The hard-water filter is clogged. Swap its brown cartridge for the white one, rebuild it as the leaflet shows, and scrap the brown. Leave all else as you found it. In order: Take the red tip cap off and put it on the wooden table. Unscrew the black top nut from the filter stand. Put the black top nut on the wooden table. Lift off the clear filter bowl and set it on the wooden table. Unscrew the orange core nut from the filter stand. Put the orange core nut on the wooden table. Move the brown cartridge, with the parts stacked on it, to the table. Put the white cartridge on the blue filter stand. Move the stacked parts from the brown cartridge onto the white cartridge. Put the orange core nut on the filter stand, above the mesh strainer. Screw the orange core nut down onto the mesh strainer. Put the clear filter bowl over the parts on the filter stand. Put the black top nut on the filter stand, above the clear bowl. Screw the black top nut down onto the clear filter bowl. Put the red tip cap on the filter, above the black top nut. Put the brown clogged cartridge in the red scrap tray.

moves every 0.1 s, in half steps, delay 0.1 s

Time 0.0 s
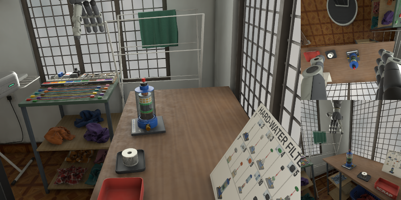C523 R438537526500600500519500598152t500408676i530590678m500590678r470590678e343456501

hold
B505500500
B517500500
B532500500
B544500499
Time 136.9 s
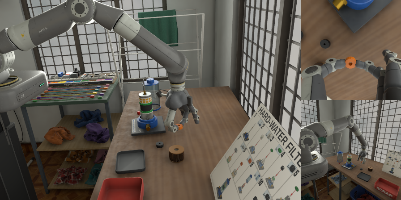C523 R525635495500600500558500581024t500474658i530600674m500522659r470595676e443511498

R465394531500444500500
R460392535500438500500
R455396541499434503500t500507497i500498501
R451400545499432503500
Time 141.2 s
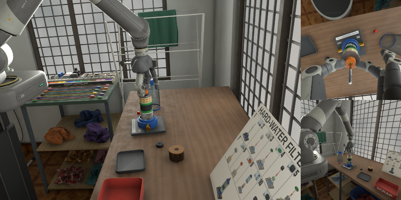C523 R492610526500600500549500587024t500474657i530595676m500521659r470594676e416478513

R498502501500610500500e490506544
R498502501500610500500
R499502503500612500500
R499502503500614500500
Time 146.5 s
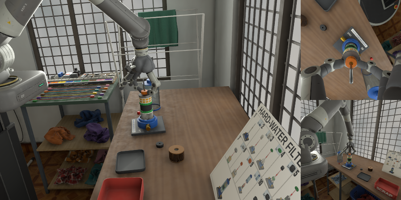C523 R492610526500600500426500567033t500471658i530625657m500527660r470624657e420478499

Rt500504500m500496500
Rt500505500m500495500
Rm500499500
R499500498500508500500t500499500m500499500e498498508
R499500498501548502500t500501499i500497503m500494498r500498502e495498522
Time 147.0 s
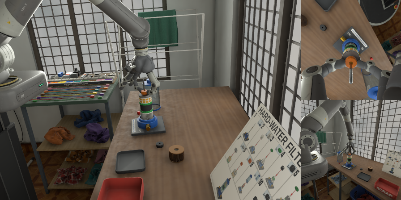C523 R492610526500600500427500568029t500474658i530625657m500526660r470624657e420478500

R500500500500590500500t500504497i500493506m500489495r500493506
R500500500500606500500t500508496i500493506m500486493
R500498500500610500500i500492506m500489495r500492506
R500498500500610500500t500508497i500492506m500489496r500492506
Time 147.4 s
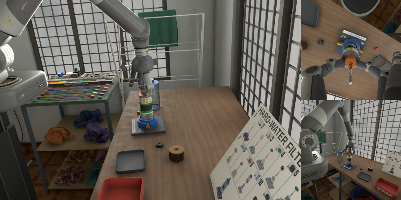C523 R492610526500600500485500599025t500474657i530619662m500522659r470618663e418478507

R498498501500608500500t500508497i500492506r500492506
R498498501500608500500i500492505m500488495r500492505
R498500501500610500500i500492505r500492505
R499500503500610500500t500509496i500492505r500493504
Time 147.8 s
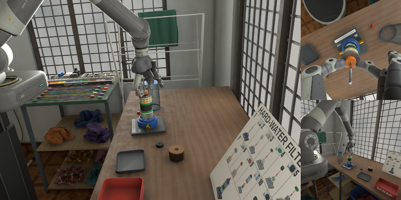C523 R492610526500600500565500576024t500474658i530608669m500521659r470608670e416478514

R498500504500612500500i500492505r500493504e490506547
R499500506500614500500
R500500504500614500500i500497501m500489495r500495502
R500498504500614500500
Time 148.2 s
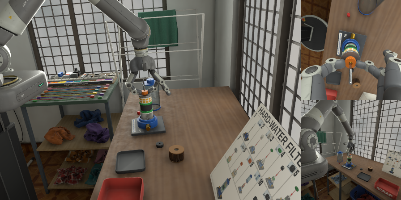C523 R492610525500600500600500497024t500474658i530600675m500521659r470600674e414480524

R502500506500614500500i500499500r500497501
R502500506498614501500i500496501r500496501
R503498505498614501500e489522554
R503500505500614500500
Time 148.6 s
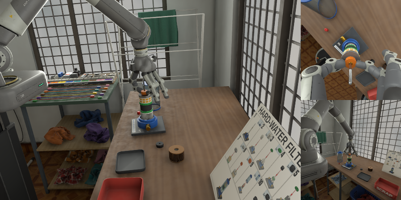C523 R491610525500600500560500420024t500474658i530596675m500522659r470595676e412483534

R503500505500614500500
R505500504500614500500
R504500502500614500500
R504500502500614500500e489540554
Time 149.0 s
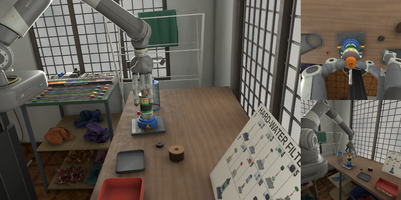C523 R491610526500600500476500403024t500475657i530595676m500523660r470594676e410489544

R504500502498614501500
R503500501498614501500
R504500500500614500500
R503500501500584500500
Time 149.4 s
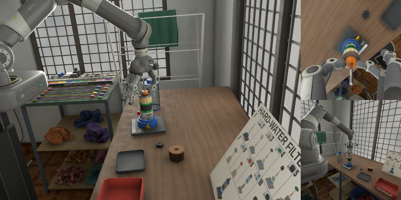C523 R491610526500600500409500458024t500476657i530595676m500523660r470594676e407499556

R503500501500536500500
hold
hold
Rt500504498m500490496
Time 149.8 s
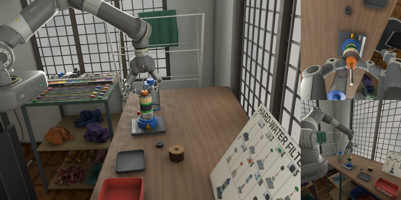C523 R492610526500600500401500485024t500476657i530595676m500523660r470594676e407501558

Rt500501499m500497499
Rt500499500m500501500
R502500499500490500500t500498500m500502500
R500500500500450500500t500496500m500502500
R499502498500406500500
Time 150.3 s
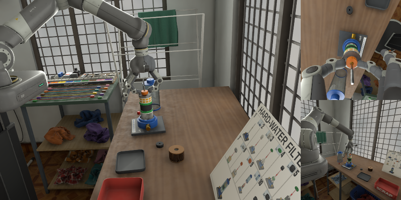C523 R492610527500600500405500468030t500474657i530595676m500527660r470594676e407498556

R500500496500388500500i500504498r500504498
R501500497500384500500
R500500500500384500500i500510495r500511495
R498498501500386500500i500517490r500518491
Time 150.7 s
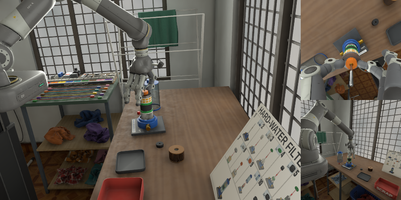C523 R492610526500600500465500406033t500472657i530600673m500527660r470599673e410489544

R500498500500386500500t500499501i500516491r500516490
R500500500500388500500i500513492r500512492e509478459
R500500500500388500500i500509493r500509493
R500500500500386500500i500507495r500508494
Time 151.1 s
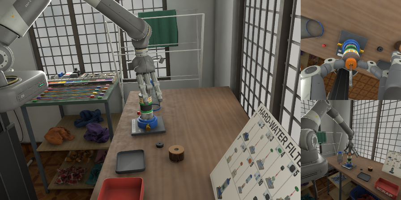C523 R492610526500600500551500414033t500471658i530618662m500527660r470618662e412483534

R499498498500386500500i500505495r500505495
R499498498500388500500i500504497r500503497
R500500500500388500500r500502498
R500500500500386500500i500501499
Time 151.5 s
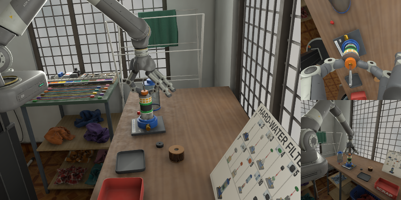C523 R492610526501600500599499486034t500471658i530625657m500527660r470623658e414480524

R499500498501386502500e510492463
R499498498501388502500
R500500500500390500500
R502500499500390500500i500503497
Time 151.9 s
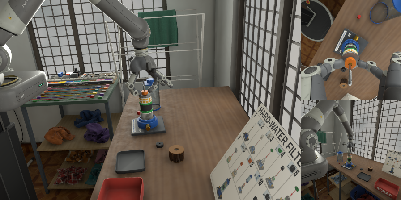C523 R492610526500600500574500568034t500471658i530620661m500527660r470624657e416478515

R500500500500392500500i500503497
R500500500500392500500i500503497
R500500500500392500500i500503497
R500500500500392500500i500503497
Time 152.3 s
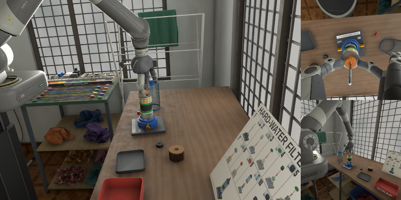C523 R492610526500600500497500600034t500471658i530618662m500527660r470624657e418478507

R499500498500392500500i500503497e508502471
R500500500500394500500i500503497
R500500500500422500500
R500500500500466500500i500505496
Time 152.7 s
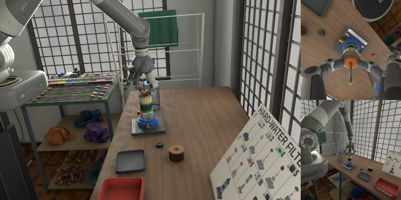C523 R492610526500600500430500571034t500471658i530616665m500527660r470624657e420478500

hold
R500500500i500506495
Rt500501500i500506495m500499500
Rt500505500m500495500
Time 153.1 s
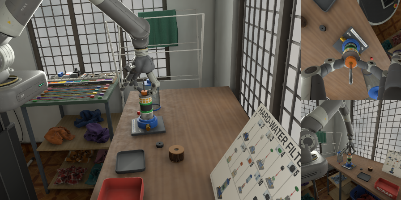C523 R492610526500600500427500569033t500471658i530622660m500527660r470624657e420478500

Rm500495500
Rt500504500m500495500
Rt500498499m500499499
R500500500500530500500t500501498i500499501m500494497r500498502
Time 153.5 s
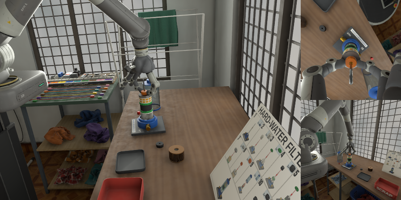C523 R492610526500600500428500569027t500474658i530625657m500524661r470624657e420478500

R500500500500576500500t500505497i500495504m500489495r500493506
R500500500500602500500t500508496i500492507m500486493r500493506
R500498500500610500500t500507497i500493506m500487494r500492506
R500498500500610500500t500508497i500492506m500487494r500492506e490498540
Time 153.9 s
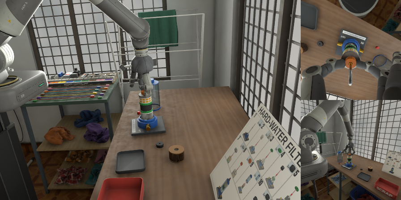C523 R492610526500600500490500599025t500474657i530618663m500522659r470617663e418478506

R500498500500608500500i500491506r500492506
R500498500500608500500i500493505r500492505
R500498500500610500500i500492505r500492505
R498498501500610500500i500492505r500492505
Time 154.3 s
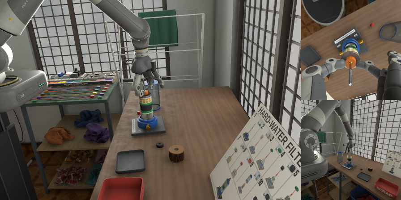C523 R492610526500600500569500573025t500474657i530608670m500522660r470607670e417478514

R499500503500612500500i500494503r500492505e489506542
R499500503500614500500i500495502
R499498503500614500500i500496502
R500498504500614500500i500495502
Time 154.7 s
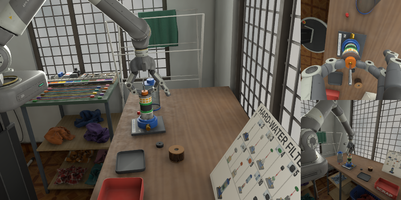C523 R492610525500600500600500493024t500474658i530601674m500522660r470599675e414480523

R500500504500614500500i500495502
R500500504499614498500e487516551
R503498505499614498500
R503500505500614500500
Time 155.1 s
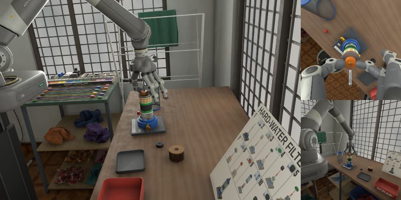C523 R491610526500600500557500418024t500474657i530596676m500522660r470599675e412483533

R503500505500614500500
R505500504498614501500
R505500504498614501500e490534556
R504500502500614500500
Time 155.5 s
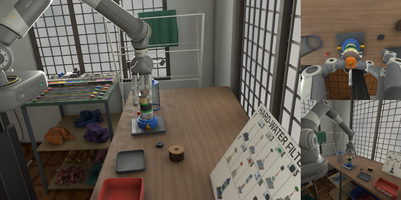C523 R491610526500600500471500404024t500475657i530596676m500523660r470599675e410489544

R504500502500614500500
R506500501500614500500
R504500500500614500500
R503500501500600500500e493548545
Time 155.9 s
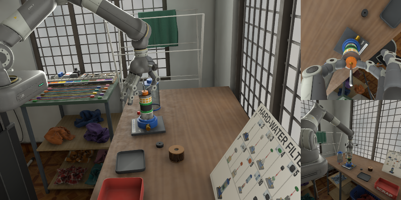C523 R491610526500600500407500463025t500476657i530596676m500523660r470599675e408497555

R503500501498554501500
R502498499498514501500
hold
hold
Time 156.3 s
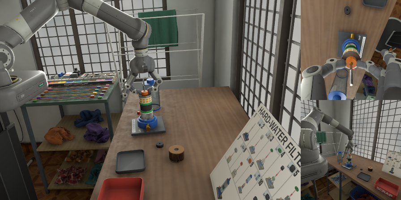C523 R491610526500600500401500486024t500476657i530596676m500523660r470599675e407501558

Rt500504498i500499500m500490496
Rt500501499i500499500m500497499
Rt500499500i500501500m500501500
R502500499500492500500t500497500i500501500m500502500
R502502499500450500500t500496500m500502500
R501502497501406502500
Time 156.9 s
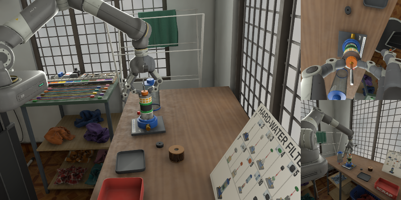C523 R492610526500600500402500479029t500474657i530596676m500526661r470599675e407499556

R500500496501388502500m500501500
R501500497500384500500
R500500500500384500500
R499500503500386500500i500502499r500502499
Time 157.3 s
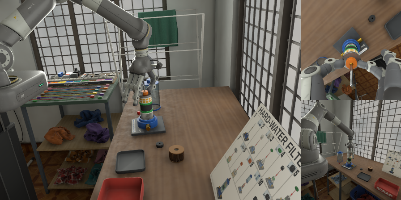C523 R492610526500600500453500412033t500471657i530596676m500527660r470599675e410490545

R500500500500386500500
R500500500500386500500
R500500500500386500500
R499500498501386502500e510482456
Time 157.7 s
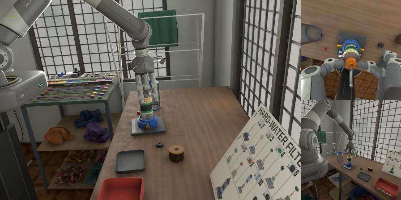C523 R492610526500600499540499408033t500471657i530597675m500527660r470601674e412483534

R499500498501386502500
R500500500500386500500i500505498r500504497
R500500500500386500500
R500500500501386502500
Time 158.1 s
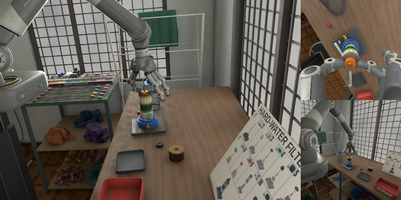C523 R492610526501600499596499474033t500471658i530601674m500527660r470602673e414480524

R499500498501388502500i500501499
R499500498500388500500r500501500e508492464
R500500500500388500500
R500500500500390500500
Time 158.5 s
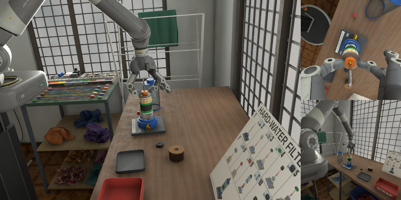C523 R492610526500600500581500558033t500471658i530602673m500527660r470605671e416478515

R502500499500392500500
R500500500501392502500
R500500500500392500500e510502470
R500500500500392500500
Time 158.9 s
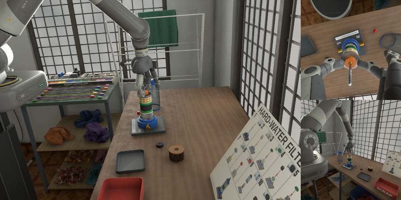C523 R492610526500600500509500600034t500471658i530602672m500527660r470605672e418478507

R498500501500392500500i500501499r500501499
R499500498500392500500i500505497r500504497
R501500497500420500500i500511493r500510493
R500500500500466500500i500513492r500511492
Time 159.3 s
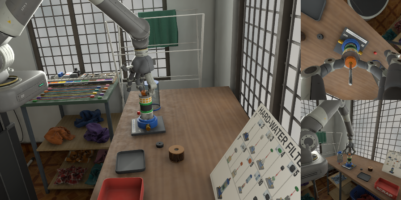C523 R492610526500600500434500575034t500471658i530605670m500527660r470608670e420479500

Ri500512492r500511492
Ri500509494r500508494
Ri500509493m500499500r500508494
Rt500505500m500495500
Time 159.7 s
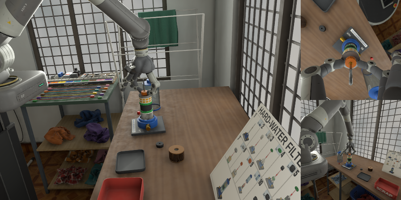C523 R492610526500600500428500569033t500471658i530621660m500527660r470620661e420479500

hold
Ri500501499m500495500
Rt500500499m500497499
R500500500500530500500t500503498i500497503m500492496r500497503
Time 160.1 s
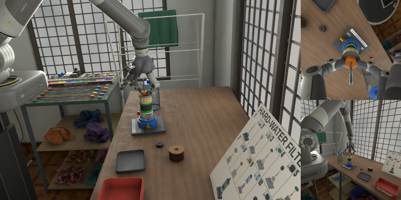C523 R492610526500600500428500570028t500474658i530625657m500525661r470625657e420479500

R500500500500578500500t500506497i500493506m500487494r500493506
R500500500500604500500t500507497i500493506m500486494r500492507
R500500500500610500500t500508497i500492506m500486494r500492506e490498540
R500498500500612500500i500492506r500492506
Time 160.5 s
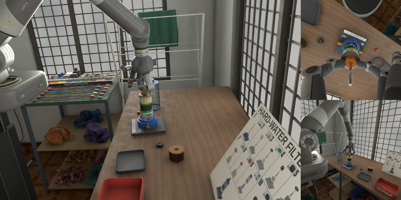C523 R492610526500600500481500598026t500474657i530618663m500523660r470618663e418478506

R500498500500612500500i500492506r500492506
R500500500500610500500i500492505r500492505
R498500501500610500500i500492505
R499498503500612500500
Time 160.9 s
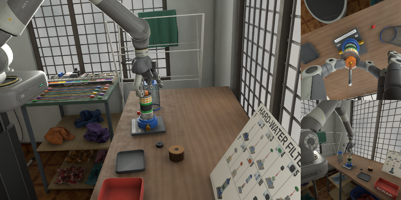C523 R492610526500600500563500578025t500474658i530608670m500522660r470607671e416478514

R499500503500610500500i500494504r500495503e488506545
R499500503500610500500i500495503r500494503
R500498504500610500500
R500498504500610500500i500499500r500496502
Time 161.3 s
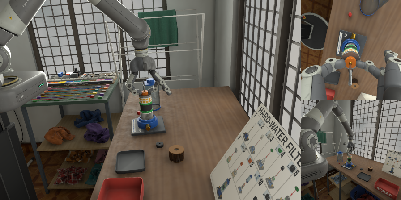C523 R492610526500600500600500502025t500474658i530601674m500522660r470601674e414480523

R500500504500612500500r500496502
R500500504500610500500t500509496i500499500
R503498505500610500500i500497501r500497501e490518551
R503500505498610501500
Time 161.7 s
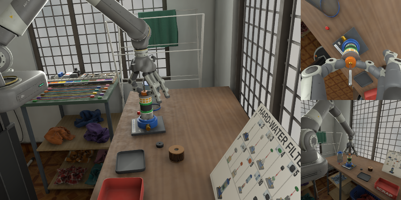C523 R491610525500600501566501425025t500474658i530600674m500522660r470597676e412483533

R503500505498610501500t500508496i500496502r500498500
R505498504500612500500
R505500504500612500500
R504500502498612501500
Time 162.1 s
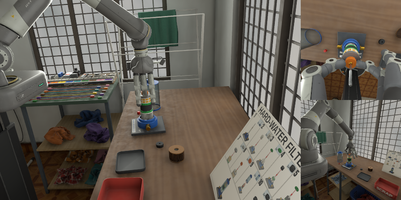C523 R491610526500600500486500401026t500474658i530596676m500524660r470594676e410488543

R499500503498612501500
R498500504500610500500
R498502504500610500500e490546551
R500502504500582500500
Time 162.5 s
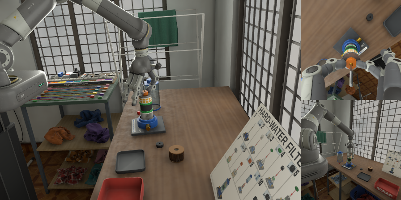C523 R492610525500600500416500446025t500476657i530595676m500523660r470594676e408496554

R500502507500536500500
hold
hold
Rt500505498
